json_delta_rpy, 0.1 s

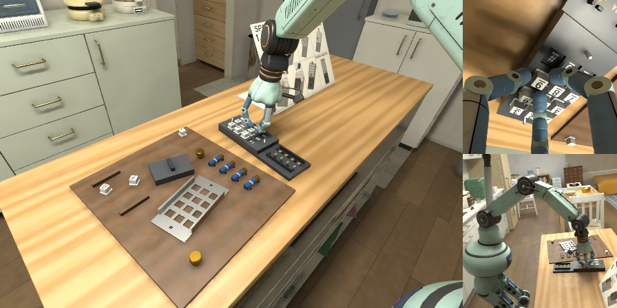R 539 -240 44, 7 7 -99, 5 100 8, 24, tips 0 -20 147, 17 10 147, -18 10 146. Base. Camera 148 299 467, 52 -57 -63, -72 -70 4

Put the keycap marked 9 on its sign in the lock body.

{"arm": {"position": {"x": 0.2, "y": 1.5, "z": 9.0}, "grip": 0.18}}
